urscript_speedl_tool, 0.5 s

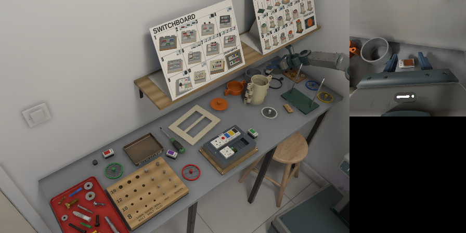R 591 1118 1454, -62 61 50, 63 1 78, 56. Base. Camera 1182, 0 74 68, 100 0 0

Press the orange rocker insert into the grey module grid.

speedl(in_tool([-0.038, -0.009, 0.005, -0.01, -0.04, -0.01]), a=5)
rq_move(125)
set_base([0.000, 0.000, 0.000])
